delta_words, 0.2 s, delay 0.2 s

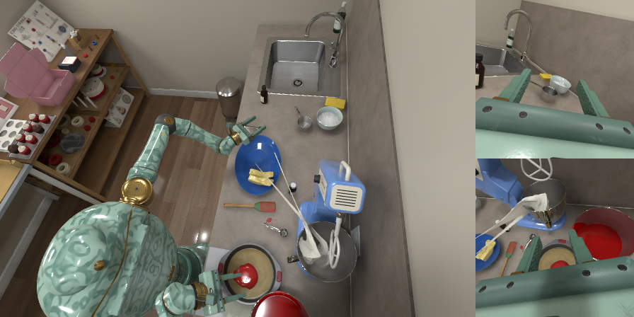R -97 864 6, 80 57 19, 23 0 -97, 46. L -16 1000 717, 83 -9 55, 53 -16 -83, 77. Base. Camera 2130, -10 88 46, 99 12 0

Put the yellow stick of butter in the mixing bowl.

R right 0 L left 11 down 51 away 4 tipnear 37 ccw 18 tipright 3 B500500500
